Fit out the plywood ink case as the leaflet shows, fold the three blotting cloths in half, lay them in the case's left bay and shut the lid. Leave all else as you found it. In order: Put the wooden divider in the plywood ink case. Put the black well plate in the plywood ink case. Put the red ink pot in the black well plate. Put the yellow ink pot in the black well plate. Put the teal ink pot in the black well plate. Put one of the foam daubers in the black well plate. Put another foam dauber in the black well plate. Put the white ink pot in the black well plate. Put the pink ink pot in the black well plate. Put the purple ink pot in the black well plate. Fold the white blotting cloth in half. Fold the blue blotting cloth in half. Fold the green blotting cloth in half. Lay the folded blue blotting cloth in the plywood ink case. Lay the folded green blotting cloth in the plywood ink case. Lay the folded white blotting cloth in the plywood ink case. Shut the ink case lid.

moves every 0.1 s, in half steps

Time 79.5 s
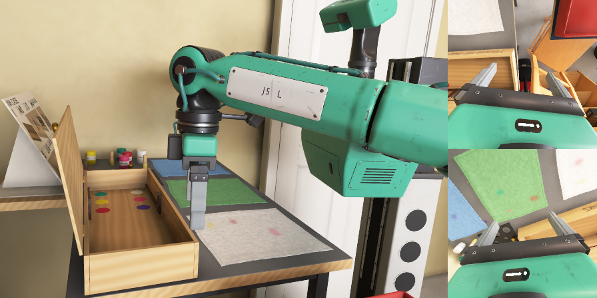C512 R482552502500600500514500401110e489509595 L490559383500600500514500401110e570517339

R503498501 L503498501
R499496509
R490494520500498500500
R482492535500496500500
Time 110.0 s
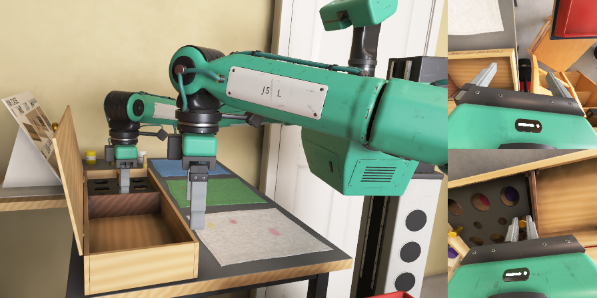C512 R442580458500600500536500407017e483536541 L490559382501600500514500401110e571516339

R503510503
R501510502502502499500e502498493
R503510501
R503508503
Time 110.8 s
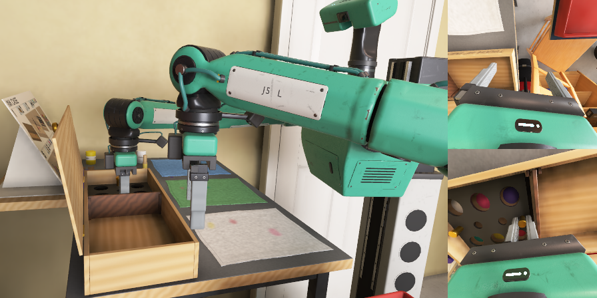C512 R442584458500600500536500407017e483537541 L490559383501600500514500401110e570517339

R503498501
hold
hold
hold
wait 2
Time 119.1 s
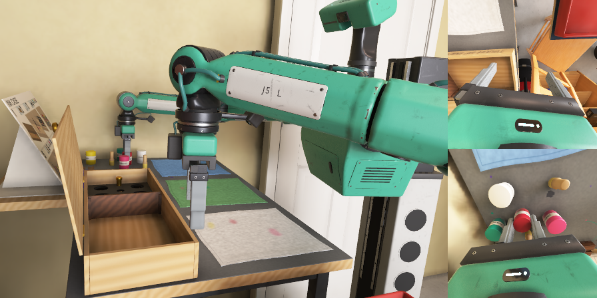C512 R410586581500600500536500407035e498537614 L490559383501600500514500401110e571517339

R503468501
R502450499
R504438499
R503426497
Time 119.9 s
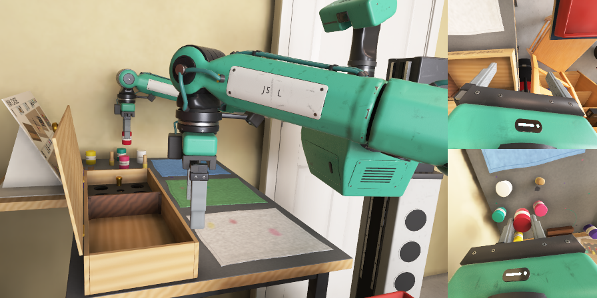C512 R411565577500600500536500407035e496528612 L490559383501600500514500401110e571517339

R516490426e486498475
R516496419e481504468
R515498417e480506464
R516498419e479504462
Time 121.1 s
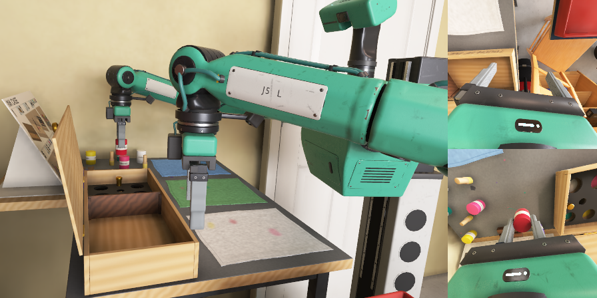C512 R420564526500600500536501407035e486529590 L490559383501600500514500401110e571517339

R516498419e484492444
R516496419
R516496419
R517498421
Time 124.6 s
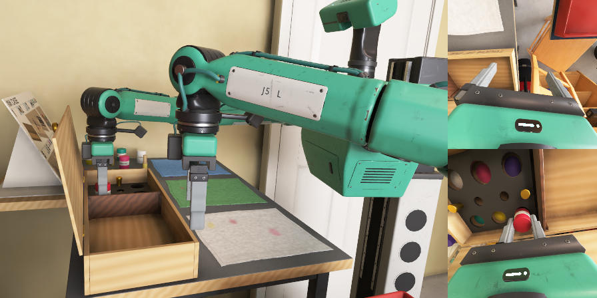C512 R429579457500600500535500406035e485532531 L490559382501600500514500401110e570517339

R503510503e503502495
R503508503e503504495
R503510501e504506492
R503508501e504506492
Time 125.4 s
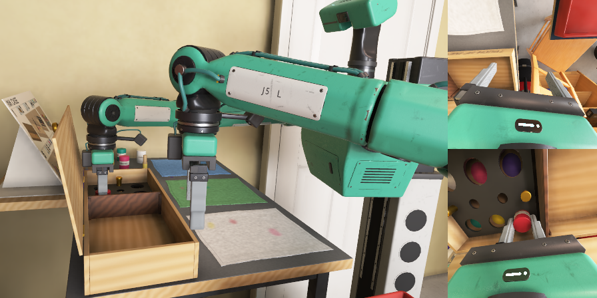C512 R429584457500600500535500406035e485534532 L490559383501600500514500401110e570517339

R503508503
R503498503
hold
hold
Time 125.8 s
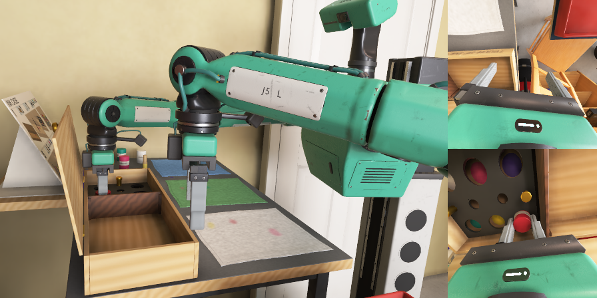C512 R429584457500600500535500406035e485534532 L490559383501600500514500401110e570517339

R503498501
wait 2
R503498503500500500510
R503498503497500499509
hold
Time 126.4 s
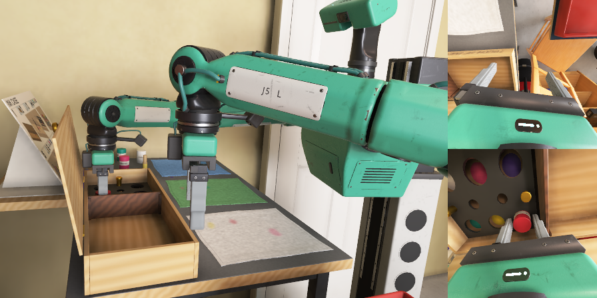C512 R429584457500600500535500406044e485534532 L490559382501600500514500401110e570517339

R501498502500500500500
hold
hold
hold
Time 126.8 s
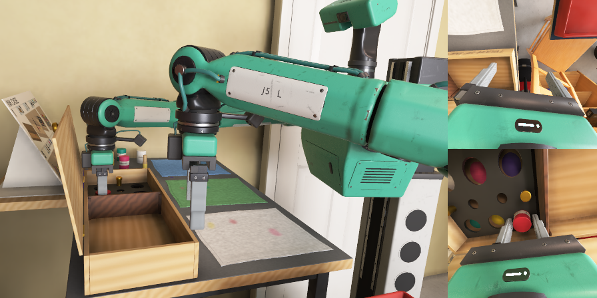C512 R428584457500600500535500406044e485534531 L490559382501600500514500401110e570517339

R503484503
R504468505
R506450506
R507440510
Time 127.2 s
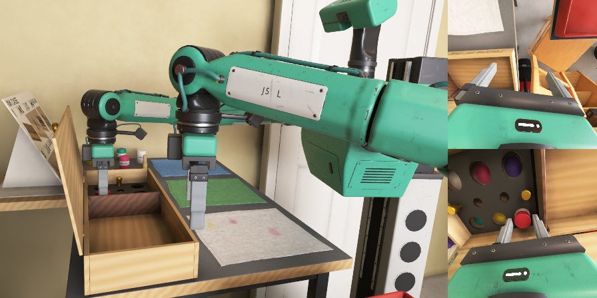C512 R429578457500600500535500406044e485532532 L490559383501600500514500401110e570517339

R511436526
R512440542
R505454561499500503500
R497470570499500503503e489490569
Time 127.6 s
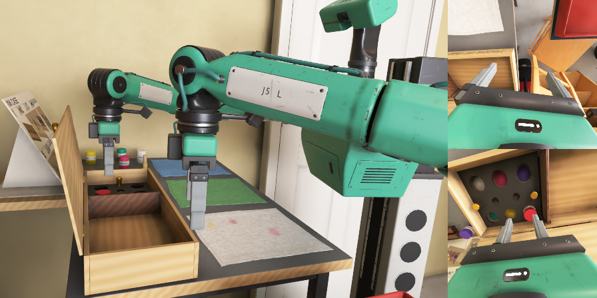C512 R430567465499600500535500406044e482528542 L490559383501600500514500401110e570517339

R485486576497500505500
R477492577497500505500
R473496580497500505500
R473498580498500507500
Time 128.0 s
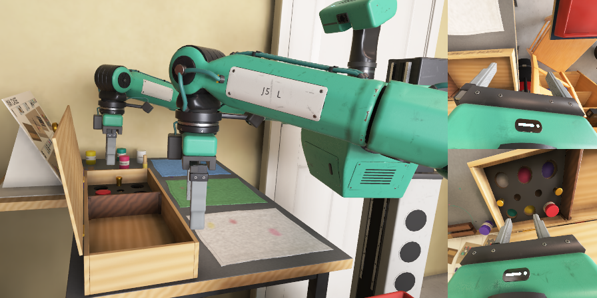C512 R426565480495600498535500406047e481528557 L490559383501600500514500401110e570518339

R471498581498500507500
R473498580498500507503
R473496580498500507500e506502559
R473496580498500507500e508500556
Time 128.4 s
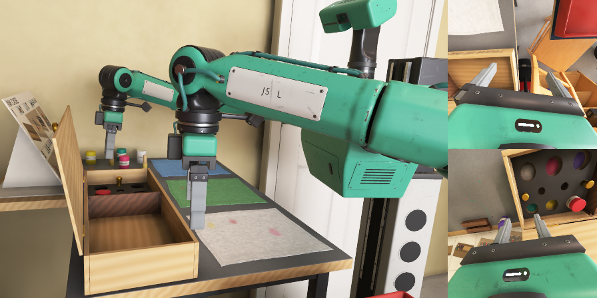C512 R419565497490599496535500406050e482529571 L490559383501600500514500401110e571517339

R471496581496500508500e510500558
R471498581496500508503e512504555
R473498580498500507500e512502551
R473498580498500507500
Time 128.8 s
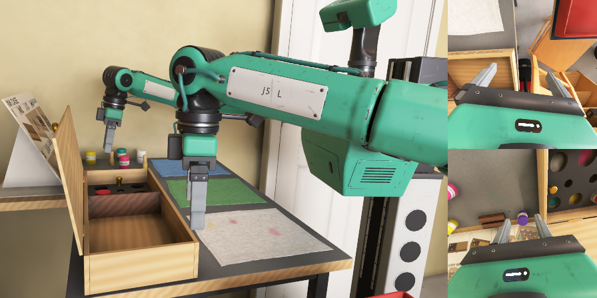C512 R413565513485599494535500406053e484529584 L490559383501600500514500401110e571517339

R473496580498498507500
R473496580498498507500
R473498580498500507500
R471498579496500508503
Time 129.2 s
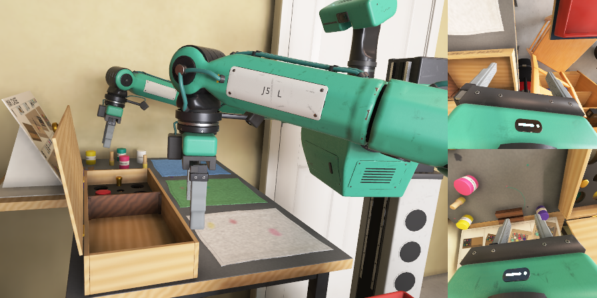C512 R407564530480598492536500407053e487530594 L490559383501600500514500401110e571517339

R468500578496500508500
R464500577498500507500e509500522
R461502574498500507500e507496517
R458502572496500508500e504496511
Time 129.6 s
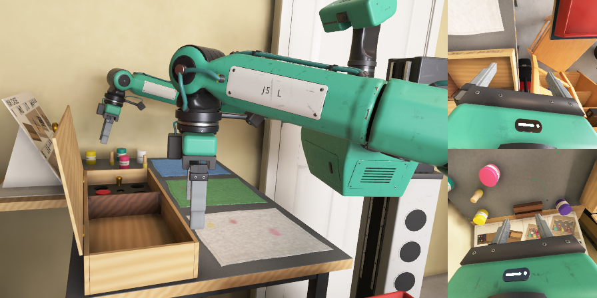C512 R398564546476596490536500407056e490530600 L490559383501600500514500401110e571517339

R458506570497500509500
R456504571497502509500
R455506569499502509500
R455504569499500509500
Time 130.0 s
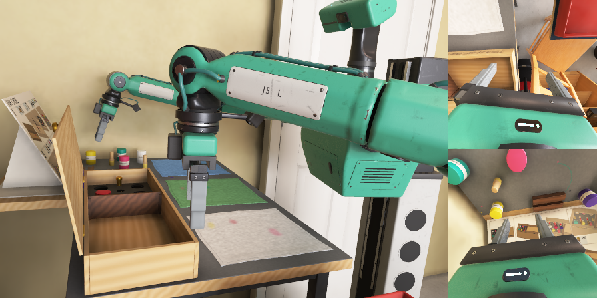C512 R389566560470595488536500407056e491531602 L490559383501600500514500401110e571517339

R455508569497500509500
R457512569496500508500
R466520551
R476524531501500504500
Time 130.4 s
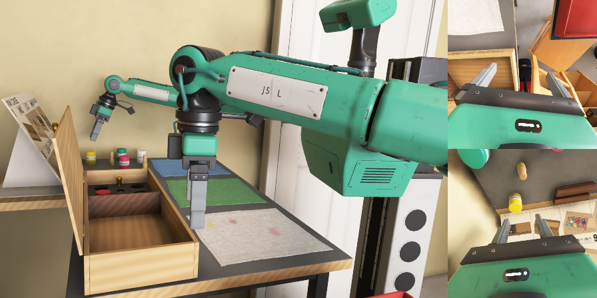C512 R379569574466593486536499407056e489531599 L490559383501600500514500401110e571517339

R486524515
R491520511
hold
hold
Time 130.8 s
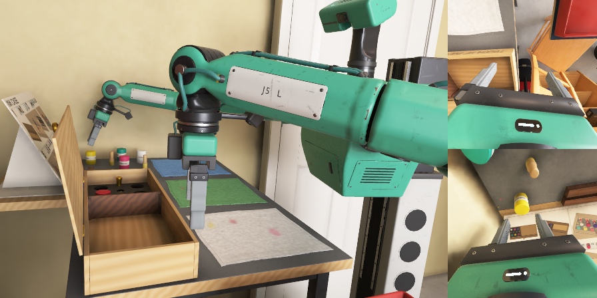C512 R376573576465593487536500407056e488532596 L490559383501600500514500401110e571517339

hold
hold
R503500501
hold
R502502499
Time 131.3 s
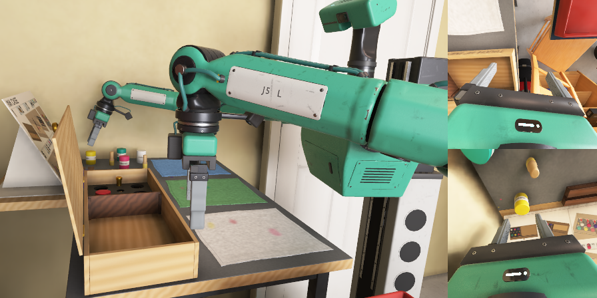C512 R376574576465593487536500407056e488532596 L490559383501600500514500401110e571517339

R502506499
R502514499
R502522499
R502530499
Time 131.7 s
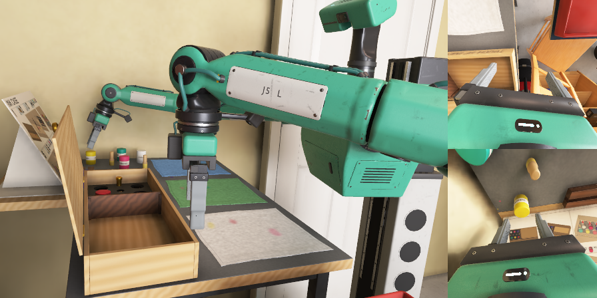C512 R376577576465593487536500407056e488534596 L490559383501600500514500401110e571517339

R502534499498502501500
R502532499
R502528499
R500520500500500500497
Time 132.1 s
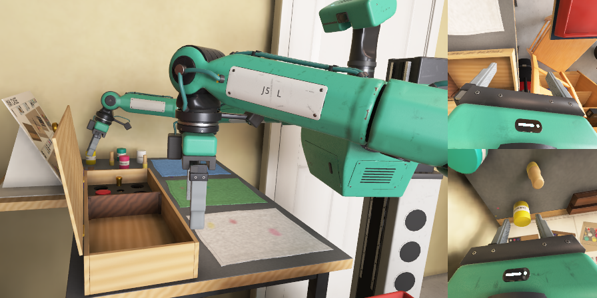C512 R376584575465593486535500406056e488537595 L490559383501600500514500401110e571517339

R502514499500500500497
R502508499
hold
hold
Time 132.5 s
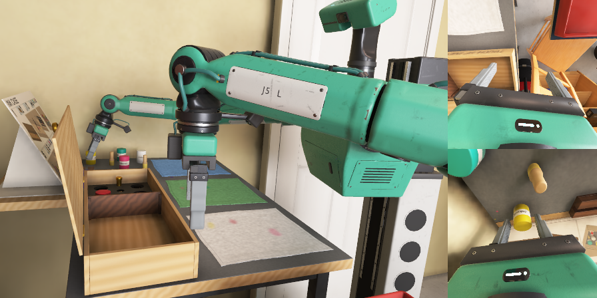C512 R375586575465593486535500406053e488538594 L490559383501600500514500401110e571517339

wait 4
R504498501
R504498499
R504498499
hold
hold
R504498501500500500477
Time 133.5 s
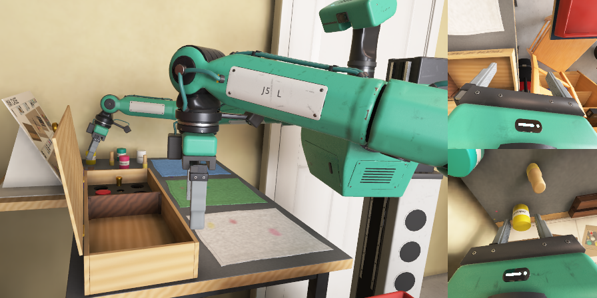C512 R376586575465593486535500406053e488538594 L490559383501600500514500401110e571517339

hold
hold
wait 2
R503498501500500500494
hold
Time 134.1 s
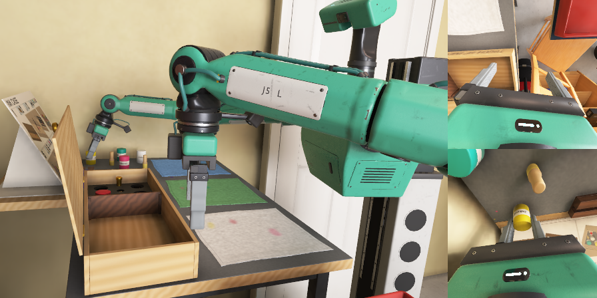C512 R376586575465593486535500407035e488538594 L490559383501600500514500401110e571517339

hold
R504486501e499490496
R506470500e498480501
R511450501
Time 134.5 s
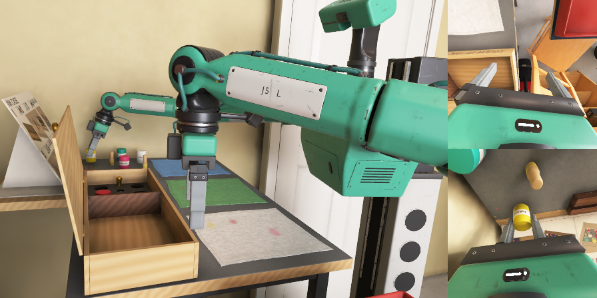C512 R376583575465593487535500406035e488536595 L490559383501600500514500401110e571517339

R514438498
R524434488
R534438474
R543444465
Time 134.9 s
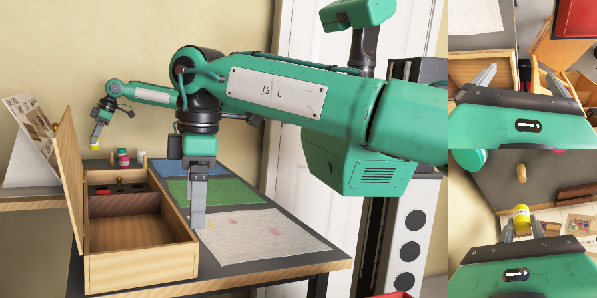C512 R381570571465593487535500406035e490532601 L490559383501600500514500401110e571517339

R548452455
R545466443
R540480435
R535492428e498500494
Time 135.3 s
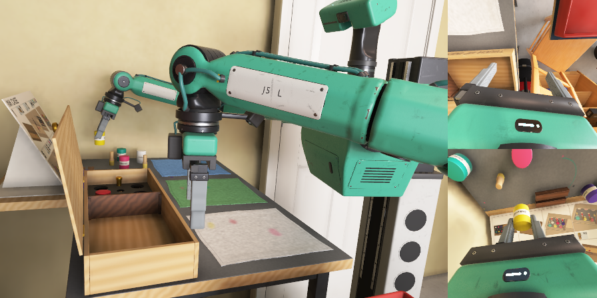C512 R390564559465593487535500406035e493532606 L490559383501600500514500401110e571517339

R535498426e494500489
R534498424e490502482
R534498424e489504478
R534498424e488504476
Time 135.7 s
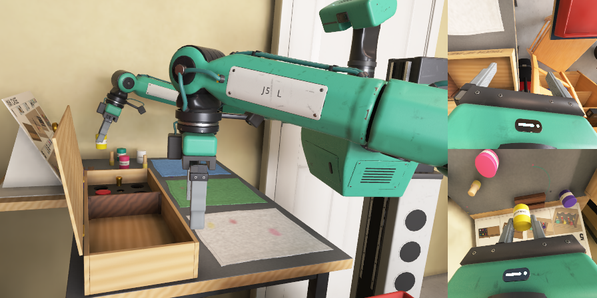C512 R397564543465593487535500406035e492532604 L490559383501600500514500401110e571517339

R534498424e488502475
R534498424e486502471
R532498424e485502467
R533498426e485500465
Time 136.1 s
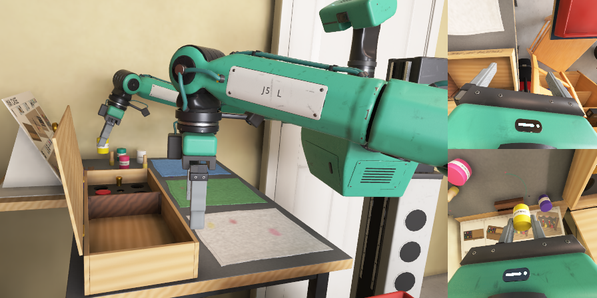C512 R404564527465593487535500406035e489532599 L490559383501600500514500401110e571517339

R534498424
R534496424
R534498424
R533498426
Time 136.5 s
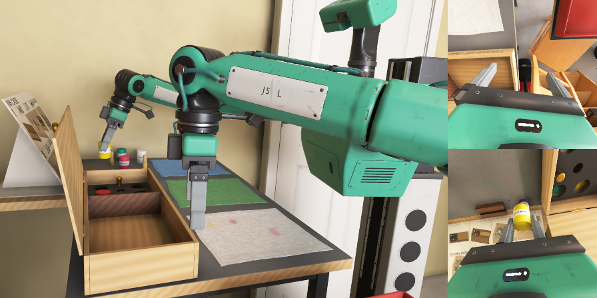C512 R410564511465593487535500406035e487532591 L490559383501600500514500401110e571517339

R533498426
R533498426
R533498426e486494450
R535498426
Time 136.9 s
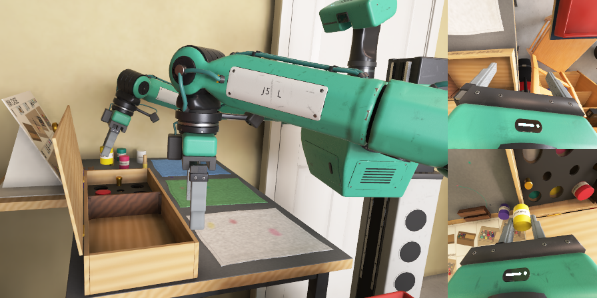C512 R417564495465593487535500406035e484532582 L490559383501600500514500401110e571517339

R532498424
R529502426
R520508426
R509522430
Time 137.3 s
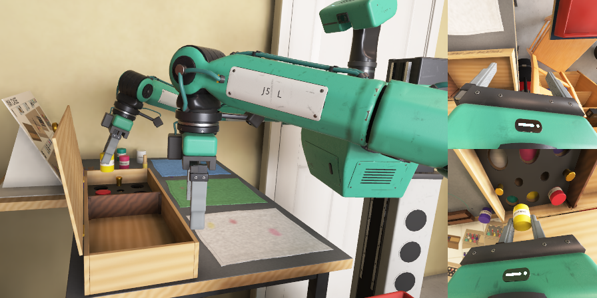C512 R422565478465593487536500407035e482532570 L490559383501600500514500401110e571517339

R501534437
R500540460e500516462
R501540483e500512481
R501534497e503518495
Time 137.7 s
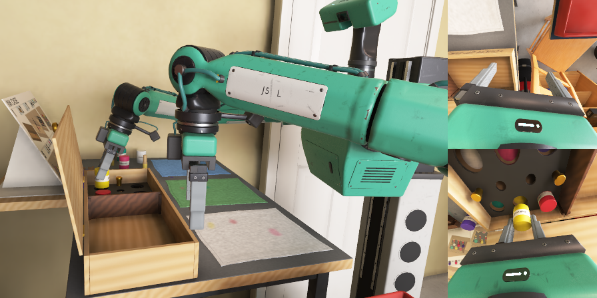C512 R422574471465593487535500406035e481535562 L490559383501600500514500401110e570517339

R503526501e501516496
R503510501e501508497
hold
hold
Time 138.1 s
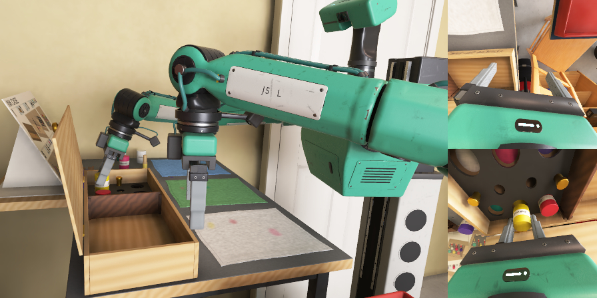C512 R422577470465593486536500407035e482537562 L490559382501600500514500401110e571517339

R501500504
hold
R501502504
R503506503
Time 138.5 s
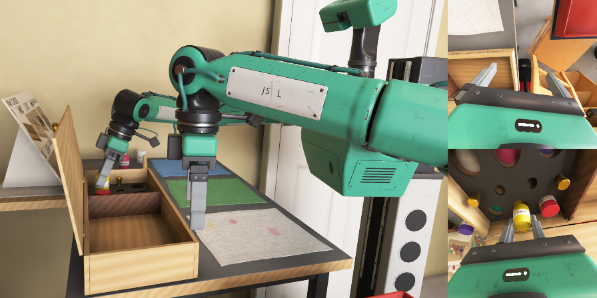C512 R422577471465593486536500407035e482537562 L490559383501600500514500401110e571517339

R504510505
R501510504
R501508504
R503508501
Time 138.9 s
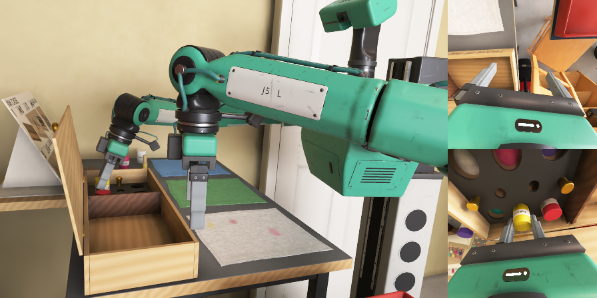C512 R422580471465593486536500407035e482539563 L490559383501600500514500401110e571517339

R503508501
R503510501
R501510502
R501510502
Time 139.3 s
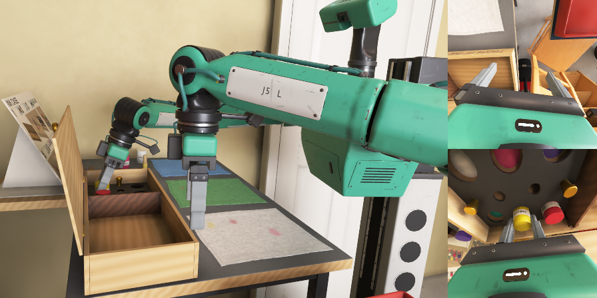C512 R422582471465593486536500407035e482540563 L490559383501600500514500401110e571517339

R503508501
R503508503
R503508503
R503498501
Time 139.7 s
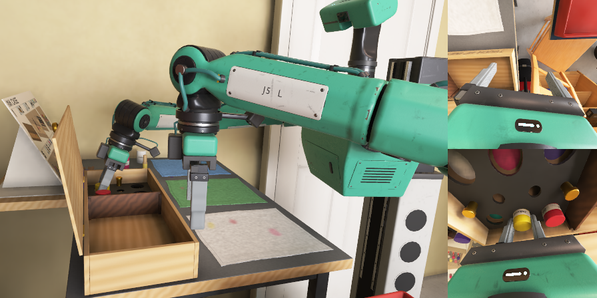C512 R422584471465592486536500407035e482541563 L490559383501600500514500401110e571517339

hold
R501498502
hold
hold
hold
